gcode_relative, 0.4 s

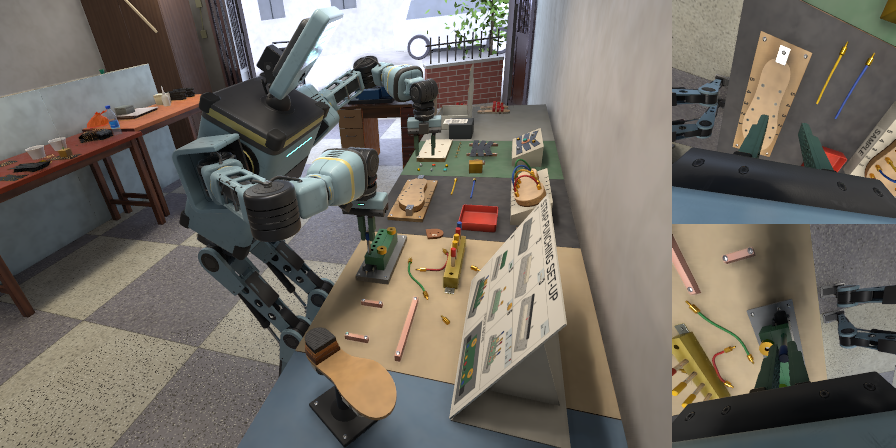R 412 -149 895, 0 1 -100, -100 0 0, 12. L 474 348 953, 0 1 -100, 99 13 0, 43. Base. Camera 732 -1025 1443, -37 80 -47, 93 36 -12

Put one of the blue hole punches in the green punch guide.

T1 G91 G1 X-0.1 Y0.0 Z-16.2 A0.0 B0.0 C0.0 S9.3
